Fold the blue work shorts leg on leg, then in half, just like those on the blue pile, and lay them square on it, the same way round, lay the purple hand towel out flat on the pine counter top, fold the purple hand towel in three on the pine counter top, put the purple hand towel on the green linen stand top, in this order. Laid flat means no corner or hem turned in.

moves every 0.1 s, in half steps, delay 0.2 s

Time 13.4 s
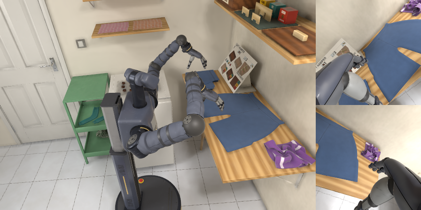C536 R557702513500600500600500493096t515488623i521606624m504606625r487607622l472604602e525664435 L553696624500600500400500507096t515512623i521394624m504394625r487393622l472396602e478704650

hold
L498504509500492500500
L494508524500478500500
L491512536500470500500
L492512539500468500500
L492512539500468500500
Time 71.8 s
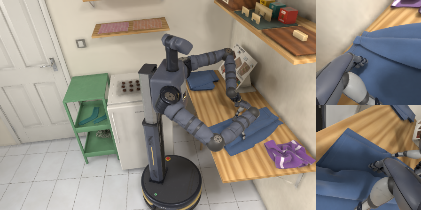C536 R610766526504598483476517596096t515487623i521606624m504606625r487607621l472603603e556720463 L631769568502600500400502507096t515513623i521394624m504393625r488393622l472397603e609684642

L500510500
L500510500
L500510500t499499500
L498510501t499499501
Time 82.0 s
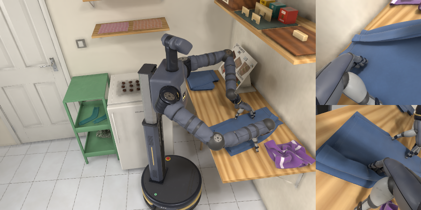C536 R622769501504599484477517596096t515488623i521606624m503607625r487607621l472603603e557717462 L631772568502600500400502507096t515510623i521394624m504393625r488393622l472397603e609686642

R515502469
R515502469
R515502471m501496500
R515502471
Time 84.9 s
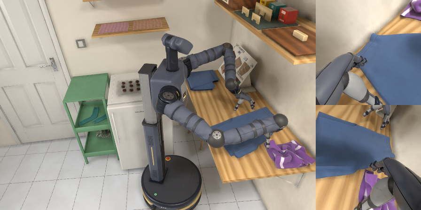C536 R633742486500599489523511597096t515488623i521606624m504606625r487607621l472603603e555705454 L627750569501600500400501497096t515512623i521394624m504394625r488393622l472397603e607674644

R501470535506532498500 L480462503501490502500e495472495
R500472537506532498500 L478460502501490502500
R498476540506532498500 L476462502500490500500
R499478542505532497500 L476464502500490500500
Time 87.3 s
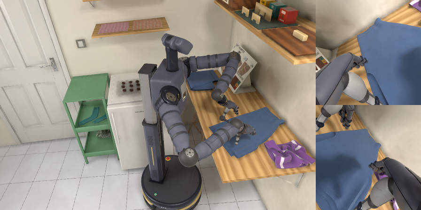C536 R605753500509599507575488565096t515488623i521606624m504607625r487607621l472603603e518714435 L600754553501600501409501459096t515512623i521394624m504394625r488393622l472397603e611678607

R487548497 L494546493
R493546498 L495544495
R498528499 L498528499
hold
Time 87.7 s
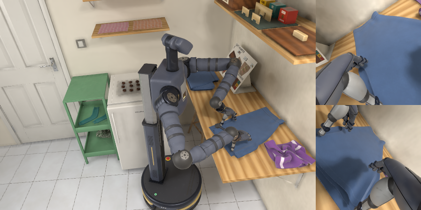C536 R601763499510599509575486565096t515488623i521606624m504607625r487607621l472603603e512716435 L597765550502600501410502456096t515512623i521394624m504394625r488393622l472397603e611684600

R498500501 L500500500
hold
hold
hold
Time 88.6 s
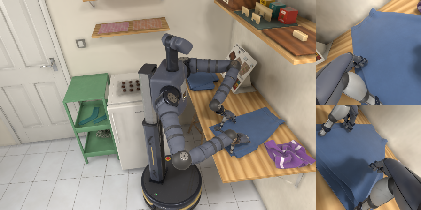C536 R600767499510599509575486565096t515488623i521606624m504607625r487607621l472603603e511717435 L597768550501600501410502457096t515512623i521394624m504394625r488393622l472397603e610687599

hold
R500506500
R502516501
R505520503
R503516503
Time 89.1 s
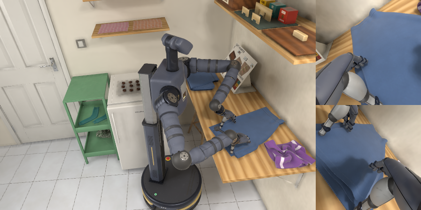C536 R600768499510599509575486565096t515488623i521606624m504607625r487607621l472603603e511718435 L597768550501600501410502457096t515512623i521394624m504394625r488393622l472397603e610687599

R502510501
R500508500
R500508500
R501508502
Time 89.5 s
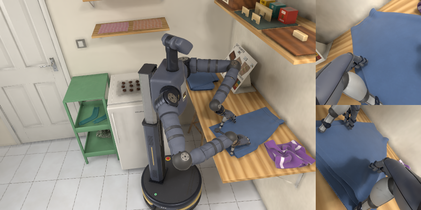C536 R601771499510599509575486565096t515487623i521606624m504607625r487607621l472603603e512719436 L597768550501600501410502457096t515512623i521394624m504394625r488393622l472397603e610687599

R500510500t500501500
R500508500t500502501
hold
Rt500503501
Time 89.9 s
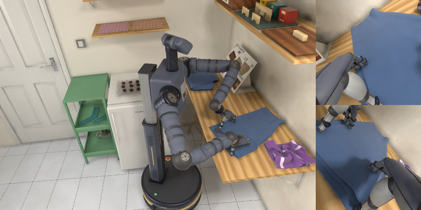C536 R601771499510599508575487565096t515486622i521606624m504607625r487607621l472603603e513720436 L597768550502600501410502457096t515512623i521394624m504394625r488393622l472397603e610687599

hold
Rt500503501
Rt500504501
hold
Rt500504501
L500504500
Rt500505501 L500510500
R500508500 L502514499
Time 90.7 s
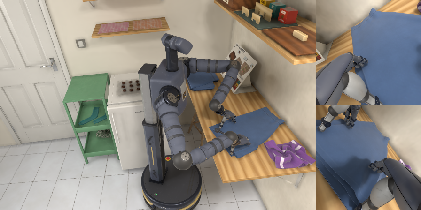C536 R601771499510599508575487565096t515486622i521606624m504607625r487607621l472603603e513720436 L597768550502600501410502457096t515512623i521394624m504394625r488393622l472397603e610687599

Rt500506501 L502510499
Rt501506501
L502504499
Rt501504501 L502506499
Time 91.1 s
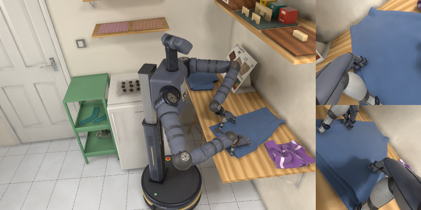C536 R601771499510599508575488565096t515488623i521606624m504607625r487607621l472603603e513719436 L597770550502600501410502457096t515512623i521394624m504394625r488393622l472397603e610688599

hold
R501506502 L502504499
R500506500 L500504500
L500504500
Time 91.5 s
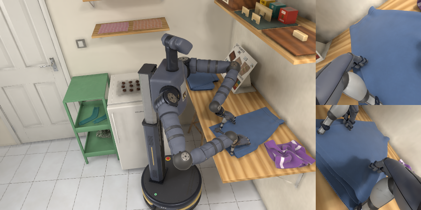C536 R601771499509599508575488565096t515488622i521606624m504607625r487607621l472603603e513719436 L597771550502600501410502457096t515512623i521394624m504394625r488393622l472397603e610689599

R500508500 L500504500
hold
L502504499
Lt499500500
Lm500499500
hold
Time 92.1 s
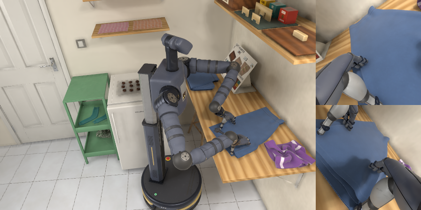C536 R601771499510599508575488565096t515489623i521606624m504607625r487607621l472603603e513719436 L597772550502600501410502456096t515513623i521394624m504394625r488393622l472397603e610689599

L501504502
L498504507500502500500
L496504509
L497504511501504502500
L497504511501504502500
Rt500503500 L497504513500504500500t499499500
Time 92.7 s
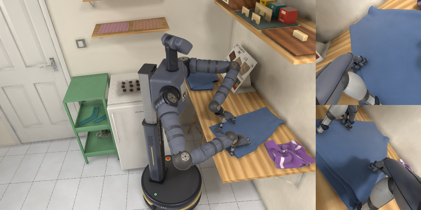C536 R601771499510599508575488565096t515489623i521606624m504607625r487607621l472603603e513719436 L596772551502600501410502457096t515513623i521394624m504393625r488393622l472397603e610689600

L495504514500504500500
L495504514
L497504513502502501500
Rt501503501 L497504513502504501500m498501501
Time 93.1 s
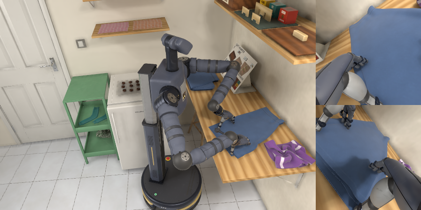C536 R601771499509599508575488565096t515489622i521606624m504607625r487607621l472603603e513719436 L595772553501600500408501460096t516512623i521394624m505393625r488393622l472397603e611689602

L495504514500504500500
L495504514500504500500
Rt500504501 L495504514t498499500
Rt500504501 L497504511501502502500
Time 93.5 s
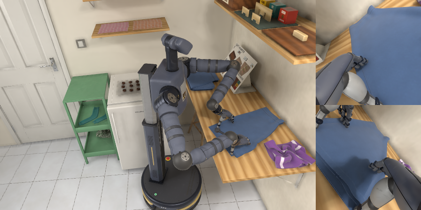C536 R601771499510599508575488565096t515489622i521606624m504607625r487607621l472603603e513719436 L595772555502600501407502462096t516512623i521394624m505393625r488393622l472397603e611689603

L497504511501504502500m498501500
L495504514t499499500
L497504513501502502500t500499500
hold
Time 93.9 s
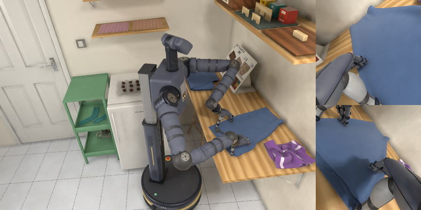C536 R601771499510599508575488565096t515489622i521606624m504607625r487607621l472603603e513719436 L594772557502600501406502465096t514512623i521394624m504393626r488393622l472397603e611688604

Lt501501500m498501500
hold
hold
hold
hold
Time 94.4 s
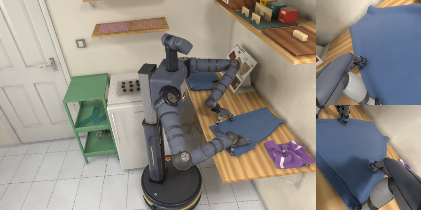C536 R601771499510599508575488565096t515489622i521606624m504607625r487607621l472603603e513719436 L593772558502600501406502466096t515512623i521394624m504394625r488393622l472397603e612688605

hold
Lm500501500
Lm500501501
hold
hold
hold
Lm499500500
hold
hold
Rt501503501
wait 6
Lm499500500
Lm499500500
L502500499500500500500m501500500
L500494500m501500500
L500486500m500499500
L503486487499494502500m499500500
L509490471501490502500
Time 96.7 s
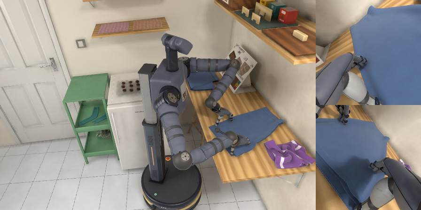C536 R601771499510599508575488565096t515489623i521606624m504607625r487607621l472603603e513719436 L593771558502600501406502466096t515512623i521394624m505394625r488393622l472397603e612688605

L514498459500488500500
L513506457500490500500
L509510471500494500500
L505512488
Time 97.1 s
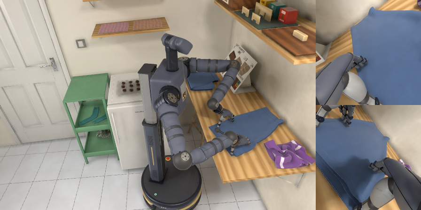C536 R601771499510599508575488565096t515489623i521606624m504607625r487607621l472603603e513719436 L595769552501600501409501460096t515512623i521394624m504394625r488393622l472397603e611688602

L502510499
hold
hold
Rt500503500
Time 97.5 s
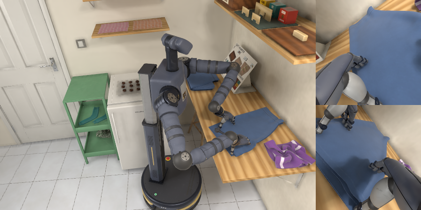C536 R601771499510599508575488565096t515490623i521606624m504607625r487607621l472603603e513719436 L596771550501600501409502458096t515512623i521394624m504394625r488393622l472397603e610690599

Lm501500500
hold
hold
L502502499
hold
L502502499
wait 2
Lm499500500
L502504499
hold
L502504499
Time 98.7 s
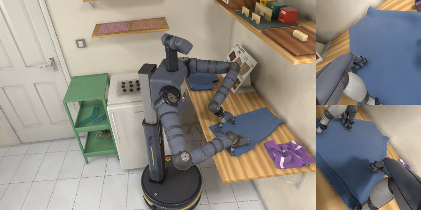C536 R601771499510599508575488565096t515489622i521606624m504607625r487607621l472603603e513719436 L596771550501600501409502458096t515512623i521394624m504394625r488393622l472397603e610690599

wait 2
L502504501m501499500
Rt501503501 Lt500499500
Lt500498500
Lt501497500
Lt501496501
hold
Lt500497501
hold
L501504502
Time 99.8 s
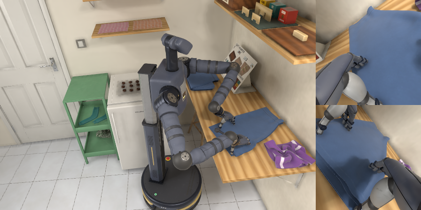C536 R601771499510599508575488565096t515489622i521606624m504607625r487607621l472603603e513719436 L596772550502600501409502458096t515511623i521394624m504394625r488393622l472397603e610690599

L498504507
L496504509500502500500
L497504511
L497502511500502500500m499500501
L497504511m498501501
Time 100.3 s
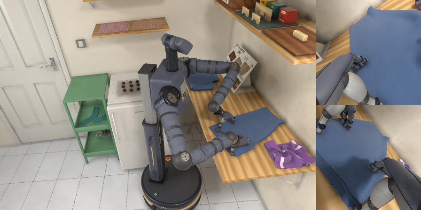C536 R601771499510599508575488565096t515489623i521606624m504607625r487607621l472603603e513719436 L595772551502600501409502459096t517510623i521394624m505393625r488393622l472397603e610691600

L496504509501502502500t498498500
L496504509501502502500t497499500
L495504512500502500500t497499500
L495504512500502500500t497499500m498502500
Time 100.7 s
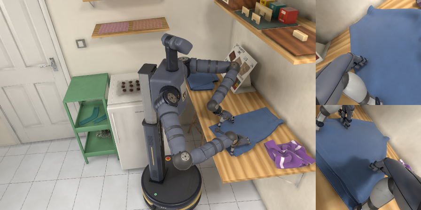C536 R601771499510599508575488565096t515489623i521606624m504607625r487607621l472603603e513719436 L594772552501600501408501460096t517509623i521394624m505392626r488393622l472397603e611690601

L495504512501502502500
L497504511501502502500
L494504510
L494504510500502500500
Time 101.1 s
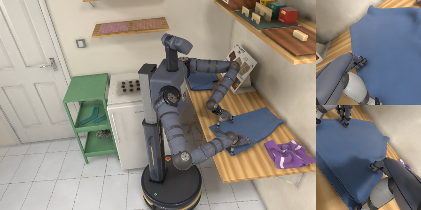C536 R601771499510599508575488565096t516489623i521606624m504607625r487607621l472603603e513719436 L593772554502600500408502462096t516508623i521394624m504393625r488393622l472397603e611690602

L495506512
L497504511501502502500m499502500
L495504512501502502500
L495504512
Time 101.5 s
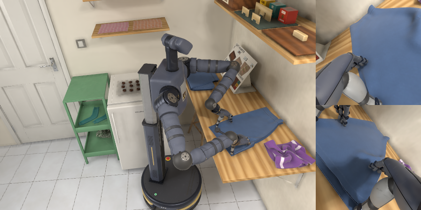C536 R601771499510599508575488565096t515489623i521606624m504607625r487607621l472603603e513719436 L593772556502600500407502463096t515508623i521394624m504393625r488393622l472397603e611690603

hold
Lm498502501
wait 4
Lt499499500
hold
L499506502501500502500
Rt500503500
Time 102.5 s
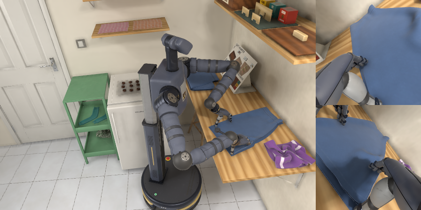C536 R601771499510599508575488565096t515489623i521606624m504607625r487607621l472603603e513719436 L592772558502600500407502464096t515508623i521394624m504394625r488393622l472397603e611690605

hold
hold
Rt500503501 Lt499500500
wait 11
R507486504 L505488505
R513468509 L508474506m499502500
R511470510t500500501 L507478504500500500500t500501501
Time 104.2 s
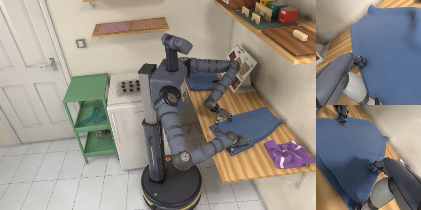C536 R601771499510599508575488565096t515490622i521606624m504607625r487607621l472603603e513719436 L592772558502600500407502464096t516508623i521394624m504394625r488393622l472397603e611690604

R503488503t500497500 Lt500503500m501499499
Rt500496500 L500498500t500503500m501498500
hold
hold
